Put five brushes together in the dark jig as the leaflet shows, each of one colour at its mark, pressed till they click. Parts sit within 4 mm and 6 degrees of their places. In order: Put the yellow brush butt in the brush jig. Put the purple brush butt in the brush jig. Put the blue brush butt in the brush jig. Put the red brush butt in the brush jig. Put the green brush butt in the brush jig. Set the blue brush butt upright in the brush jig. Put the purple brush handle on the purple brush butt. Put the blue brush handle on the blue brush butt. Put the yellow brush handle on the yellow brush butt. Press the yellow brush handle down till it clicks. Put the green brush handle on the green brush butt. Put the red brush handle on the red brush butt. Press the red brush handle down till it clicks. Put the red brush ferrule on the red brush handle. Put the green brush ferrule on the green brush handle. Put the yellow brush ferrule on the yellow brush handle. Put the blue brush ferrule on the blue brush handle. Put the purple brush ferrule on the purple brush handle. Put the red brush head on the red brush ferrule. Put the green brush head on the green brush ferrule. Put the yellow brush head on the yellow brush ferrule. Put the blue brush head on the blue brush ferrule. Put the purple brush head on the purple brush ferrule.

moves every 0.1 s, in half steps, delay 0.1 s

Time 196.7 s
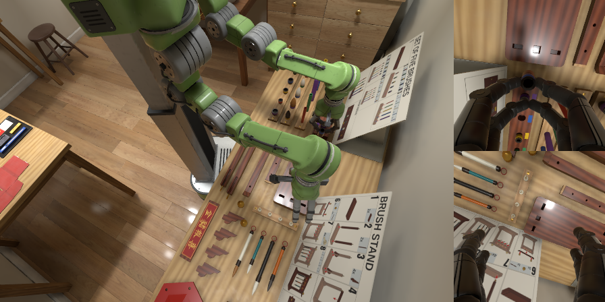C560 R528673304500600500508500600126t518426647i518574647m482574647r482426647e475634355 L566695379499600500409500541016t519514647i518482647m482493643r482506643e509632431

L526494533502572500500
L526494531500572500500
L526494531500570500500
L524496531500570500500
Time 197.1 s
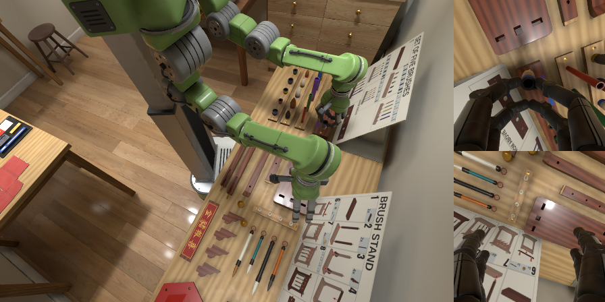C560 R528673304500600500508500600126t518426647i518574647m482574647r482426647e475634355 L572694386499600500442499581016t519514647i518482647m482493643r482506643e511633434

L524496531500572500500
L524498533500572500500
L522500535500572498500
L522504539500570498500
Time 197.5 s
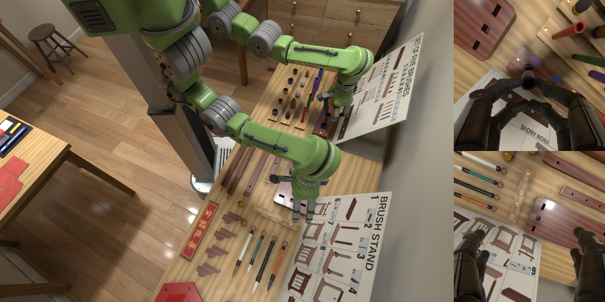C560 R528673304500600500508500600126t518426647i518574647m482574647r482426647e475634355 L577694392499600501489499599016t519514647i518482647m482493643r482506643e514634436

L522512541500566500500
L522518543500560500500
L516530535500544500500
L509534524500526500500
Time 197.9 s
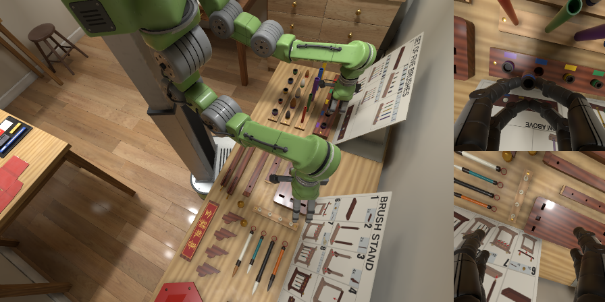C560 R528673304500600500508500600126t518426647i518574647m482574647r482426647e475634355 L582696400500600500535500594016t519514647i518482647m482493643r482506643e516637440

L505522512
L500506506500504498500
hold
hold
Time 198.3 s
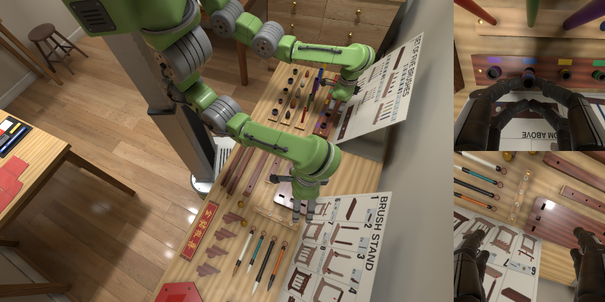C560 R528673304500600500508500600126t518426647i518574647m482574647r482426647e475634355 L584701403500600500546500589016t519514647i518482647m482493643r482506643e517639441

L498510504
L500524506
L500526506
L500520502
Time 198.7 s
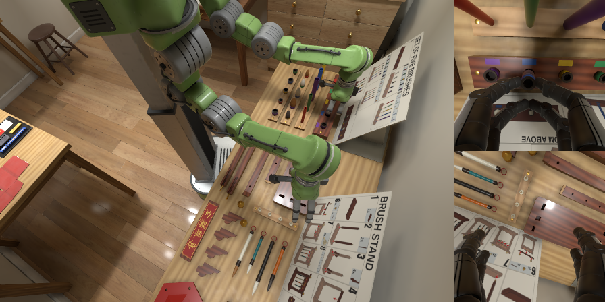C560 R528673304500600500508500600126t518426647i518574647m482574647r482426647e475634355 L584704404500600501546500589016t519514647i518482647m482493643r482506643e517640441

L498522502500500500500
L498524502
L496522502
L498514502
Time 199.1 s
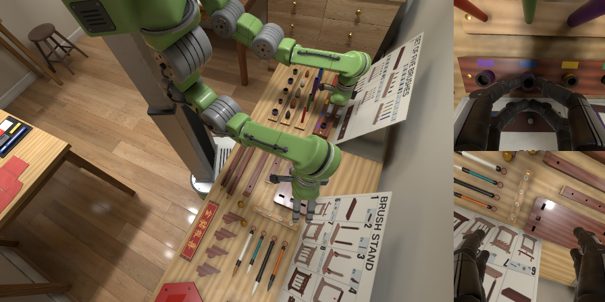C560 R528673304500600500508500600126t518426647i518574647m482574647r482426647e475634355 L584709404500600501546500589016t519514647i518482647m482493643r482506643e517641441

L498506502
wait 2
Lt500495498i500508498m500502499r500498499
L498498502t500499500i500501500m500501500r500499500
Lt500501500i500499500m500499500r500501500
Lt500502500i500498500m500498500r500502500
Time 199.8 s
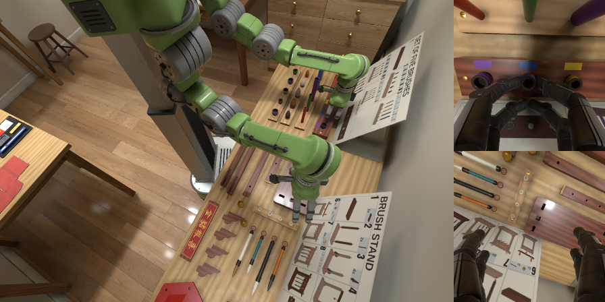C560 R528673304500600500508500600126t518426647i518574647m482574647r482426647e475634355 L584710404500600501546500589019t519515647i518480647m482492644r482507644e517641441

Lt500502500i500498500m500497500r500503500
Lt500503500i500497500m500497500r500503500
Lt500508500i500492500m500489502r500512502
L498492502t500512499i500489499m500484502r500517502
L498468502498500500500m500484502r500516502
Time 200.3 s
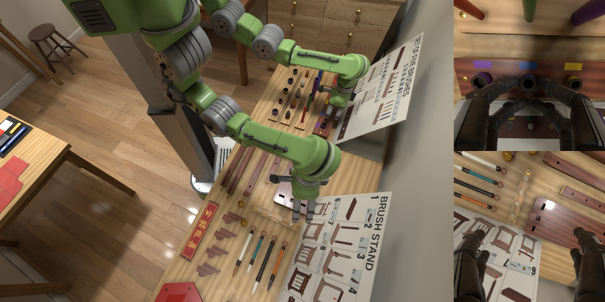C560 R528673304500600500508500600126t518426647i518574647m482574647r482426647e475634355 L584710404500600501546500589029t519521647i518476647m482486644r482513645e517641441

L496442504i500496500m500489502r500511502e498496504
L493418514500498500500t500502500i500501500m500494501r500506501e492492508
L487404527500496500500e495488512
L480402543500492500500
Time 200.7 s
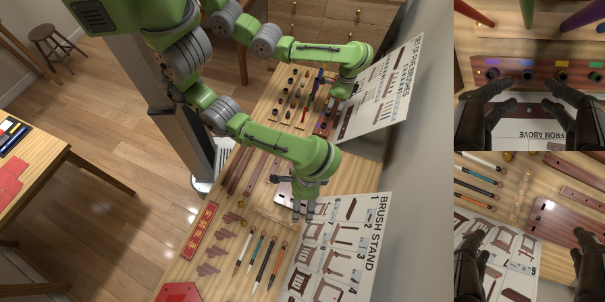C560 R528673304500600500508500600126t518426647i518574647m482574647r482426647e475634355 L584700405500600500546500589043t519529646i518469647m482473646r482527647e516641442

L471412560500488502500
L466426574502484502500
L464440582502480502500
L464464580500482504500
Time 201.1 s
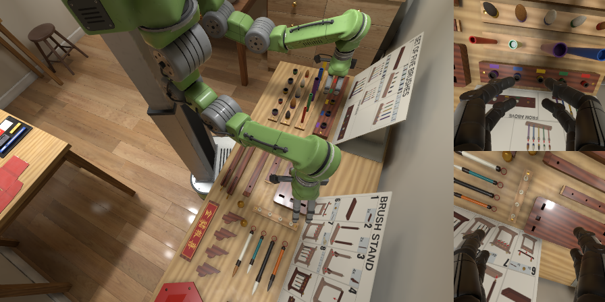C560 R528673304500600500508500600126t518426647i518574647m482574647r482426647e475634355 L579682415501600499539500592042t519529646i518471646m482472646r482528647e511639448

L470484568500486504500
L478512543
L489532523502496502500
L495546510
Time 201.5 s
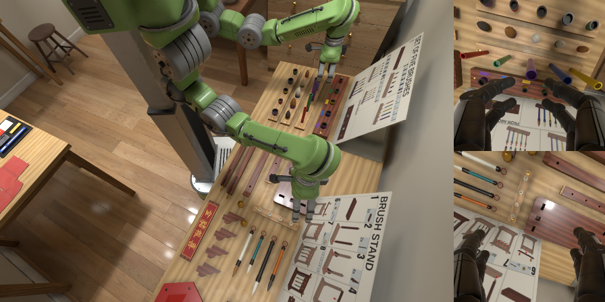C560 R528673304500600500508500600126t518426647i518574647m482574647r482426647e475634355 L573679429501600499529500596042t519529646i518471646m482472646r482528647e504639455

L498546506
L498530502
L498510502
L496500502
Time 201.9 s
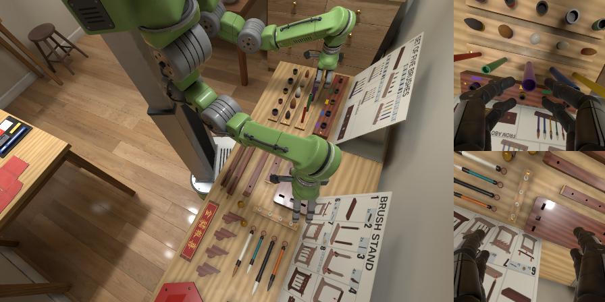C560 R528673304500600500508500600126t518426647i518574647m482574647r482426647e475634355 L573687429500600500529500596042t519529646i518471646m482472646r482528647e503643456

hold
hold
hold
L498500500t500495500i500505500m500505500r500494500
L496500500t500489500i500511500m500511500r500489500
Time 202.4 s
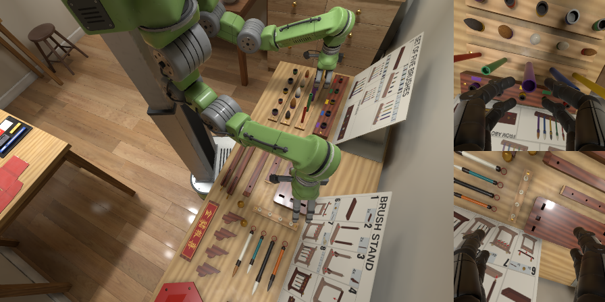C560 R528673304500600500508500600126t518426647i518574647m482574647r482426647e475634355 L572687429500600500529500596042t519529646i518471646m482472646r482528647e503644456

Lt500489500i500512500m500512500r500488500
L496498502t500488500i500512500m500512500r500488500
Lt500497500i500505499m500504499r500495499
Lt500486494i500520491m500520491r500479491
